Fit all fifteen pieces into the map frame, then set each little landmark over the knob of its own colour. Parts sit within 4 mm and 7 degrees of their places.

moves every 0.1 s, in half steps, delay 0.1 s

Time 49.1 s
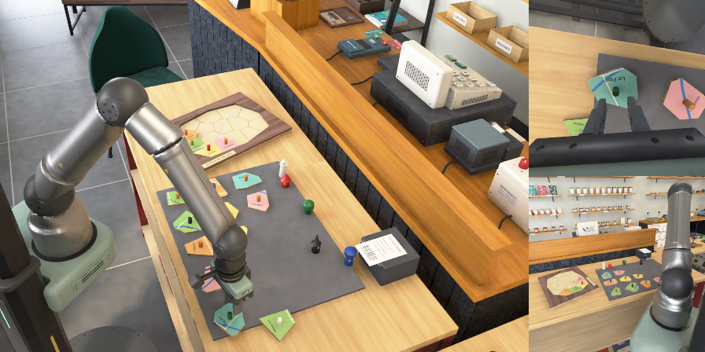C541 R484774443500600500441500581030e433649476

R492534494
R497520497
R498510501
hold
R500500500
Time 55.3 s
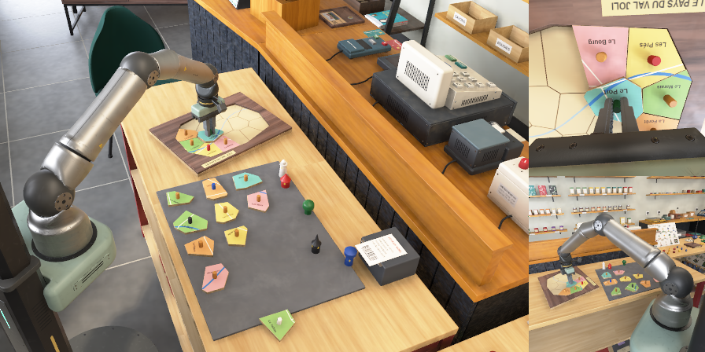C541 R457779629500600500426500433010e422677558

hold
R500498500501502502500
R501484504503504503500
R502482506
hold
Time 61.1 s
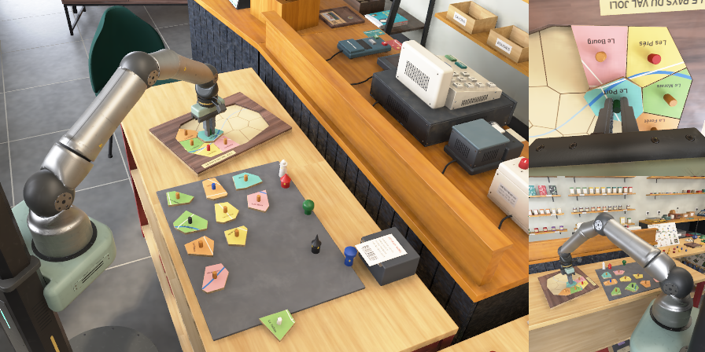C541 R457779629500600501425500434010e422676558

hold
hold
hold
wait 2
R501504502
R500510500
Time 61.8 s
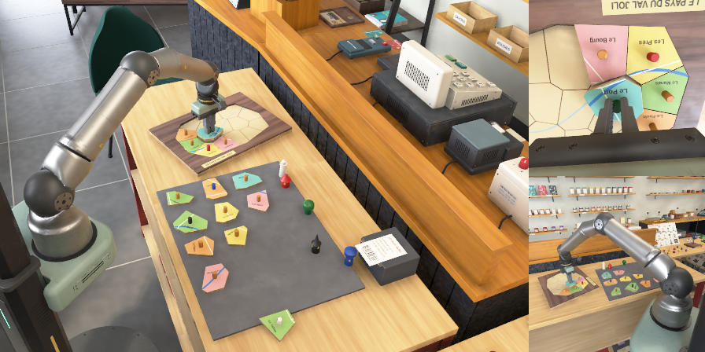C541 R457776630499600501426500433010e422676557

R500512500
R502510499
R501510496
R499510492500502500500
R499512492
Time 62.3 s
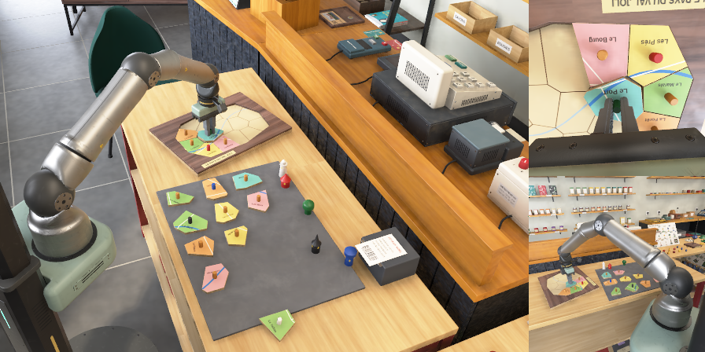C541 R457779630499600501426500433010e422677558

hold
R499514496
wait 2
R500498500
R499484504
R499482504
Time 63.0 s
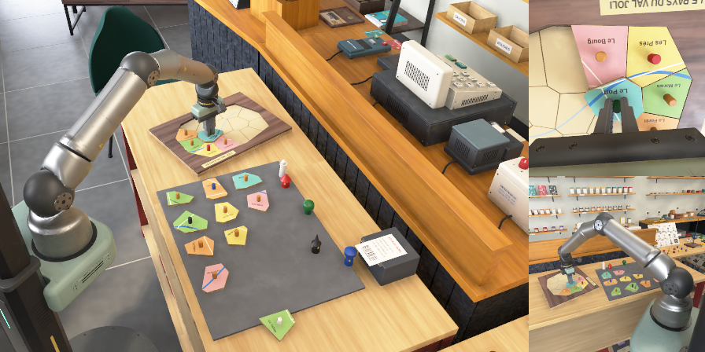C541 R457779630499600501425500434010e422676558

R501490502500498500500
hold
R500500500
hold
R498500501500504500500
R498500501500508500500
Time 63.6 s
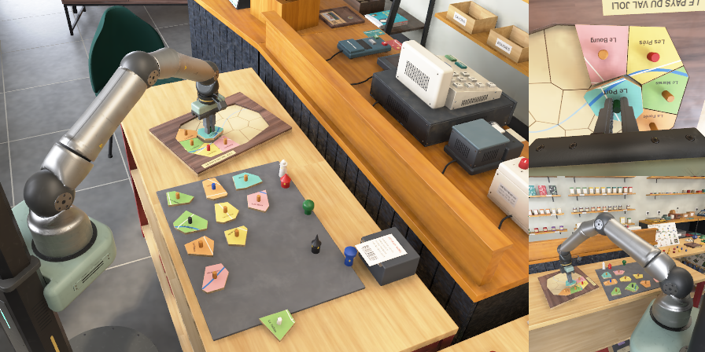C541 R457776630499600501426500433010e422676558

R500500500500510500500
R500502500500508500500
R498506501
R498510501
R500512500
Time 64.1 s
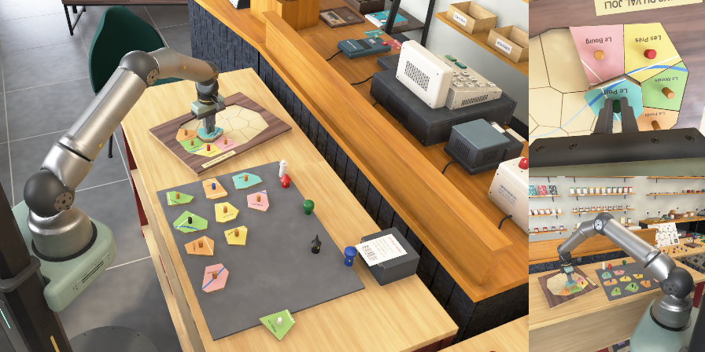C541 R457777630499600501421500438010e421676558

R500510500
R499510498
R499510496
R499508496
hold
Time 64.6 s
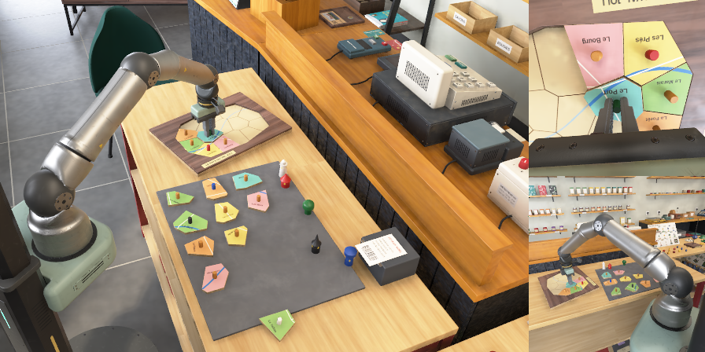C541 R456780630499600501421500438010e422677558

R500502500
hold
hold
R500500500500500500520
hold
hold
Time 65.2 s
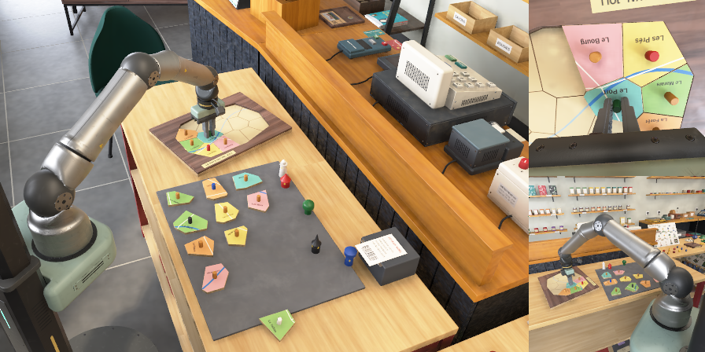C541 R456780630499600501421500438027e422677558

hold
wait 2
R499480498
R501460489
R503454459500496500500
R506460429500490500500
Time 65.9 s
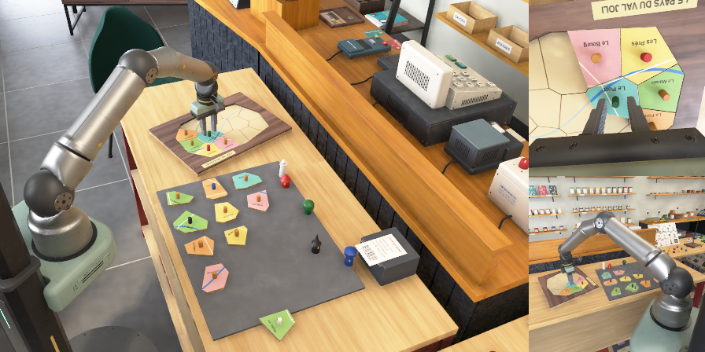C541 R456775628499600502422500438030e421674557

R508468411500488500500e496434444
R508480405498488501500
R510488402498486501500
R510492402498486501500
R510494402497488499500
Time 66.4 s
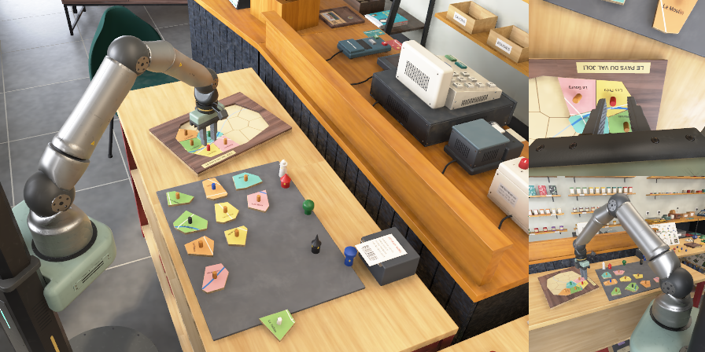C541 R459768602499600501430500429030e421657541

R510496402499488498500
R510496402500486500500
R510498402498486501500
R509502406498488501500
R507508413498490501500
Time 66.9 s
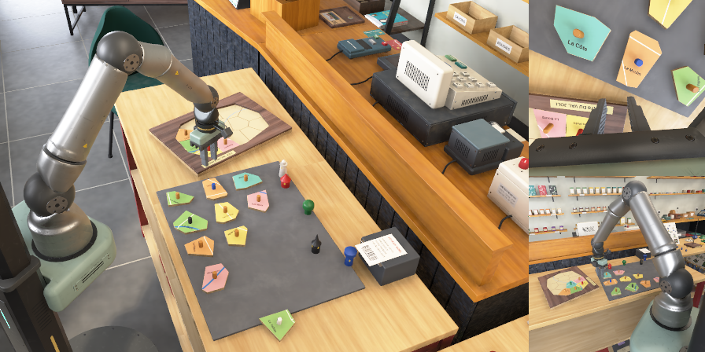C541 R461768575500600500439500420030e420647525

R506514437500492500500
R504518463500494500500
R501512485
hold
R500500500
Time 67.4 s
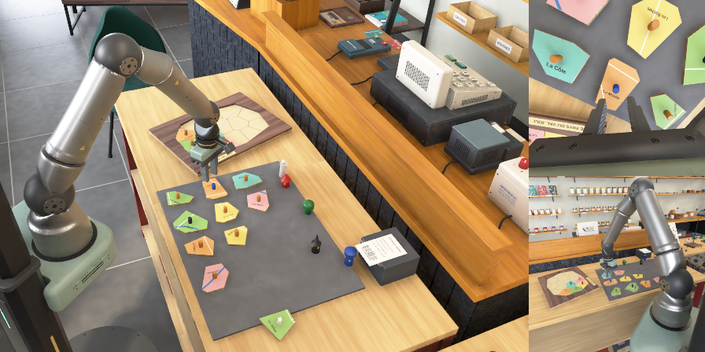C541 R462771563500600500444500417030e421645518

hold
R502502499
R503512497
R509526495
R511538494500498500500
R509542495
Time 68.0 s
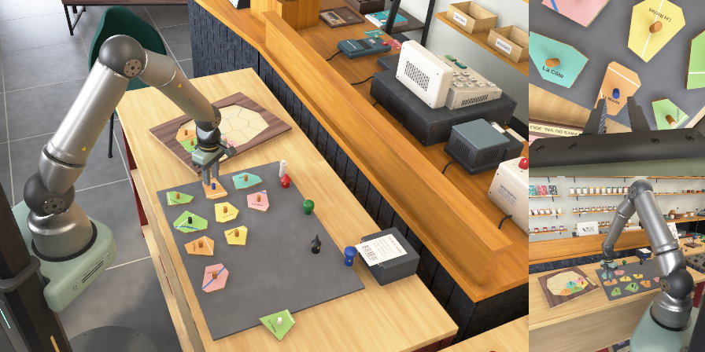C541 R464775562500600500444500417030e423646519

R507534496
R503520497
R499510498
hold
hold
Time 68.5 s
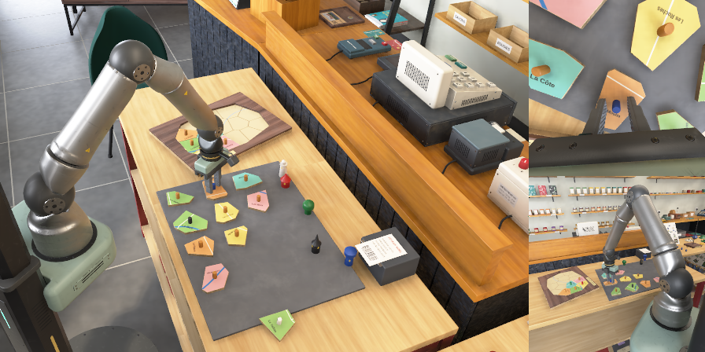C541 R465781561500600500445500417030e428650521

R500500500500500500470
hold
hold
hold
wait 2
R502484506500506500500
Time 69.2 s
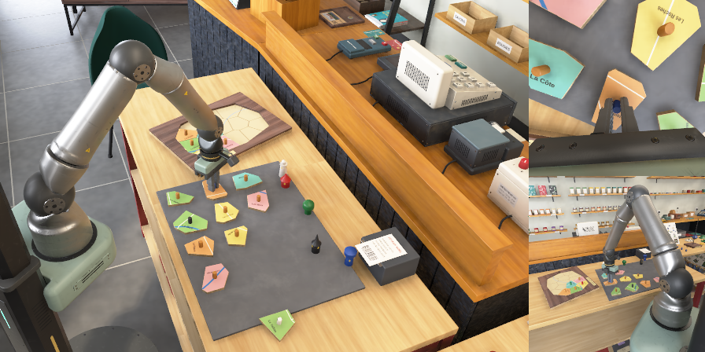C541 R465781561500600500445500417010e428650521

R504470511500514500500
R504470520500524500500
R505480528500532500500
R506484532498536501500
R508488531500536500500
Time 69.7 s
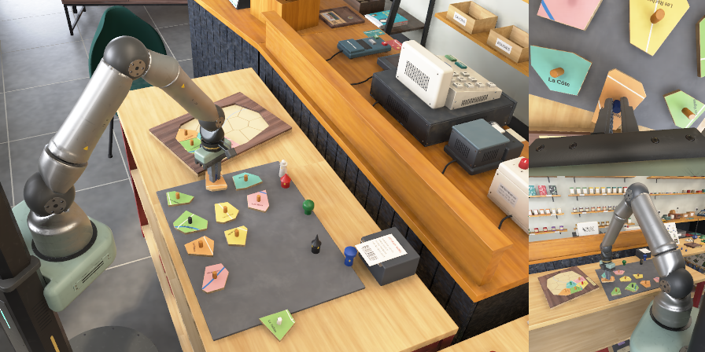C541 R466775566500600500429500430010e424649523

R509490533500538500500
R508490531500538500500
R506492532500536500500
R506492532500536500500
R508494531500538500500
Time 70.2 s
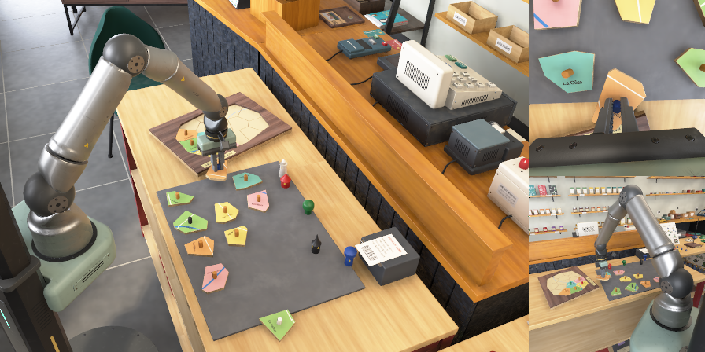C541 R468773575500600500408500460010e422650529

R506494532500538500500
R506496532500536500500
R507498534499536498500
R508498531499538498500
R506496532500538500500
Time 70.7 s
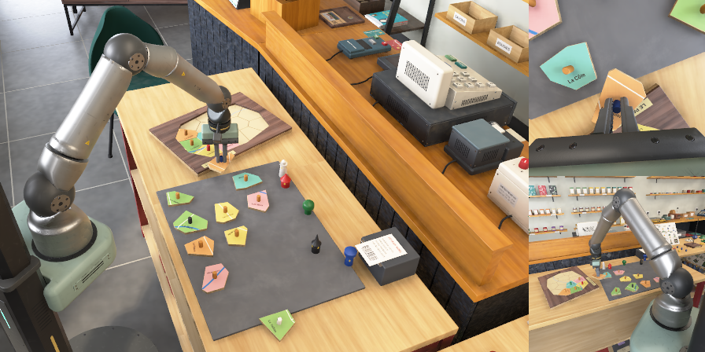C541 R470771584500600500400500495010e421653536

R508496531500536500500
R508498531500536500500
R506498532502536499500
R506498532502538499500
R506496532500538500500
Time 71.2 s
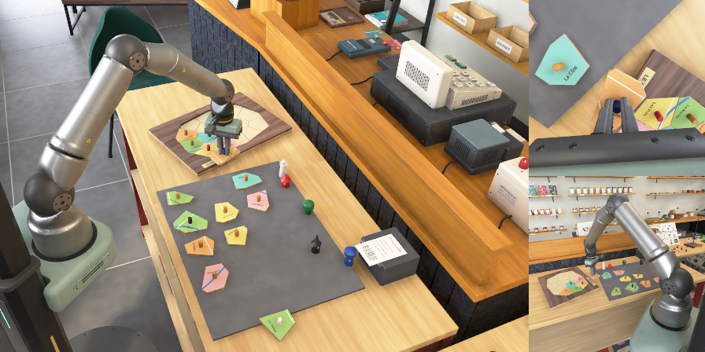C541 R472770593500600500405500531010e419657542

R508498531500536500500
R508498531500536500500
R508496531500538500500
R506496532500538500500
R507496534500536500500
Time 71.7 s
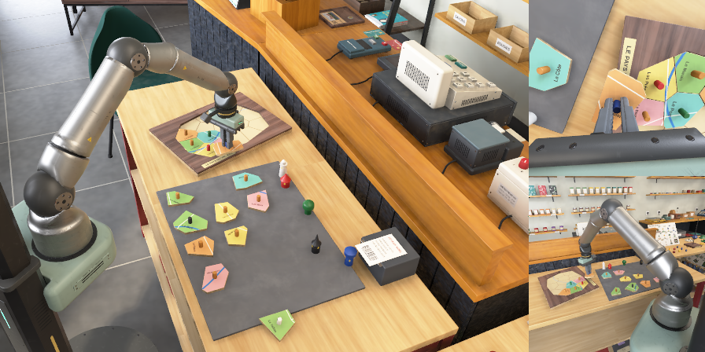C541 R474770601500600500422500563010e418662549

R506498532500536500500
R508498531500538500500
R506498532502538499500
R506498532502536499500
R506498532500536500500
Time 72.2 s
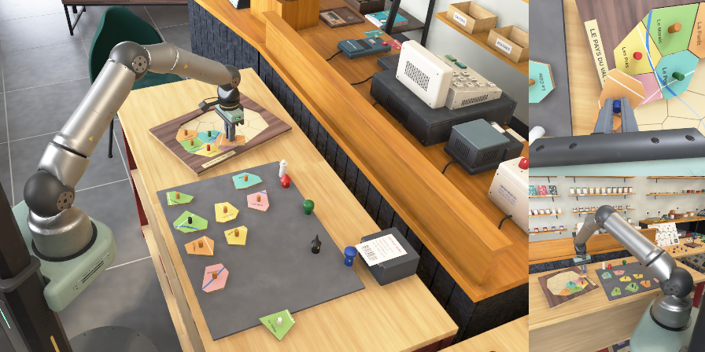C541 R476769610500600501450499586010e417668555

R508498531500538500500
R508500531500538500500
R508500531500536500500
R507502534500536500500
R508502531500536500500
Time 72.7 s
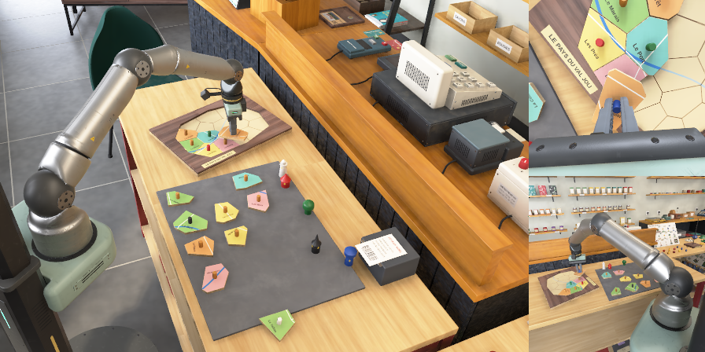C541 R478769619500600500483500599010e417676561

R506504532500536500500
R508506531499538498500
R506506532502536499500
R506508530502534499500
R505514522500526500500
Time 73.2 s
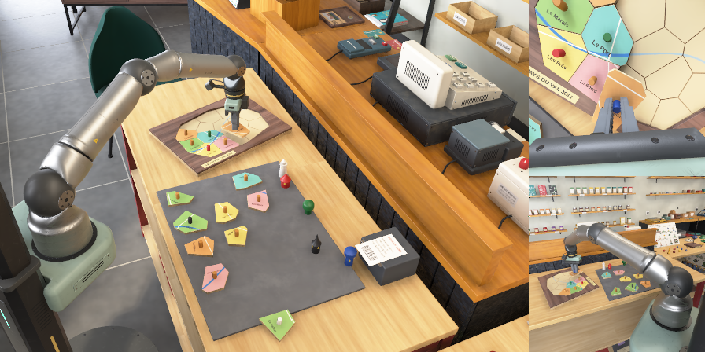C541 R480770628500600500519499598010e418686566

R503518516500518500500
hold
hold
R500500500
hold
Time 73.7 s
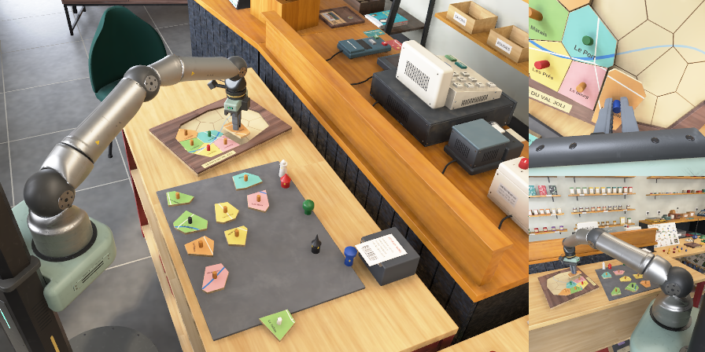C541 R481772631500600500530499595010e419692567

R500502500
R500510500
R500520500
R500524500
R500522500
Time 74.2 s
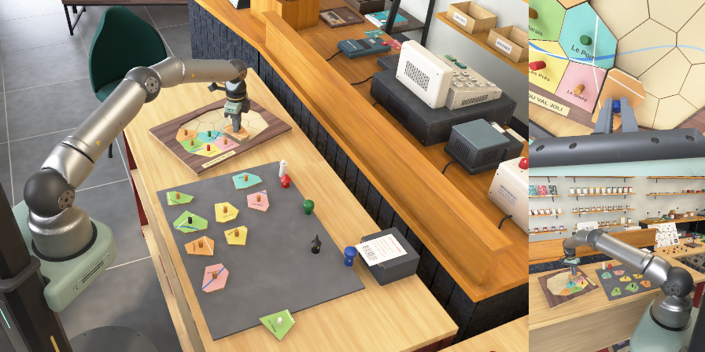C541 R481776631500600500530500595010e420693568

R501516502
R500512500
R499510496
R498508494
R499506498
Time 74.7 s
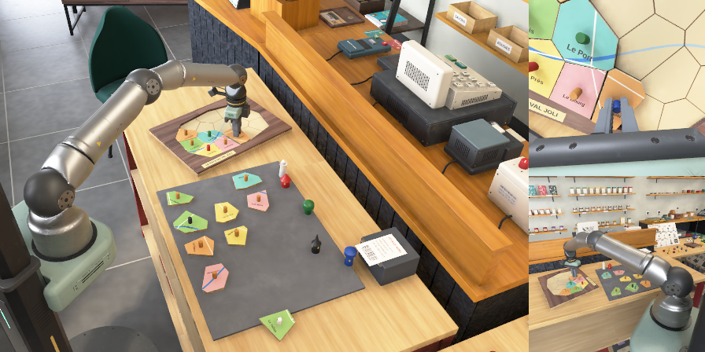C541 R481780630500600500530500595010e420695568

R500504500
hold
hold
R500500500500500500520
hold
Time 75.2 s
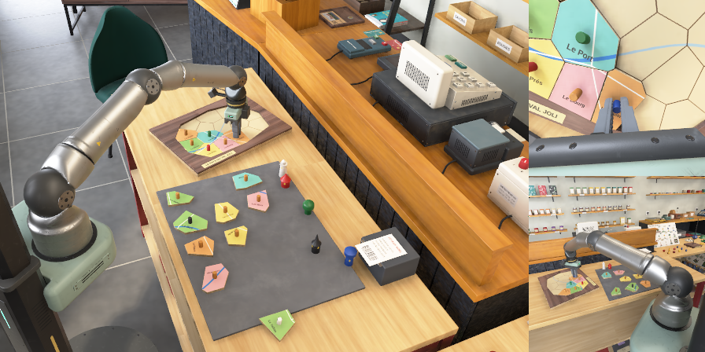C541 R481780630500600500530500596016e420695568

hold
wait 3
R501478496
R503454484500496500500
R509448451501486502500e490440482
R515458419501478504500e493422466
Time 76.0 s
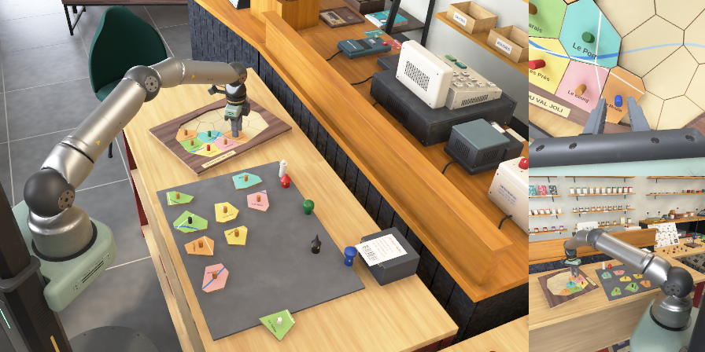C541 R481775628501600500528499596030e419690567

R517472399501474504500
R519486392501470504500
R519494392501470504500
R519498392499470504500
R521498392499470504500
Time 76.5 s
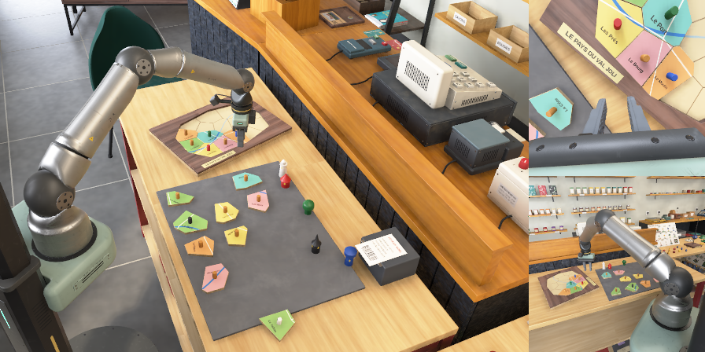C541 R486769602497600502503498600030e420670555

R519500392499472504500
R518500391499472504500
R519500392499470504500
R521498392499470504500
R520498390499470504500
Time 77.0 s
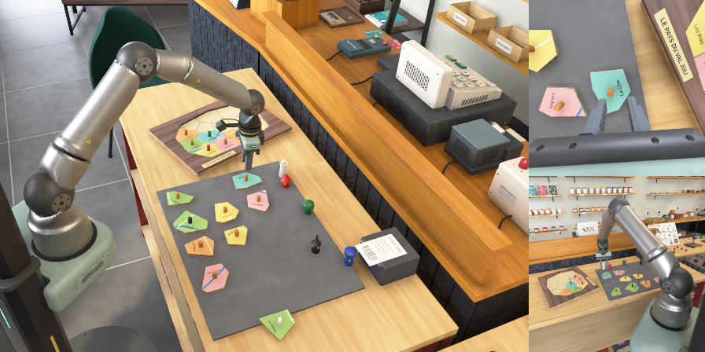C541 R491769572493600500475498597030e426661540

R518500391499472504500
R518498391499472504500
R518498391499470504500
R520500390497470505500
R521500392497470505500
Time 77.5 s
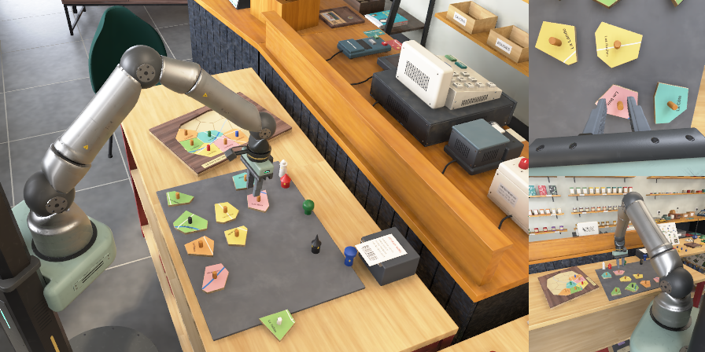C541 R496768541489599498449496586030e432656525

R521500392497470505500
R520498390497472503500
R518500391497472503500
R518500391497470503500
R520500390497470503500
